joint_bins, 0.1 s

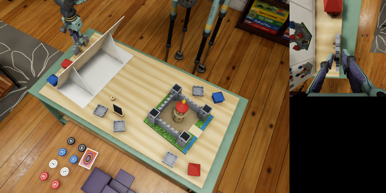R joints 60 103 -90 55 -79 97 -13, 786 -346 87, 0 0 -100, 16 -99 0, 25. Torso joints 600. Base. Camera 1237 475 985, -38 -29 -88, -61 79 0

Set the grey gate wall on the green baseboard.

129 126 127 130 127 126 129 54 128 128 128 128
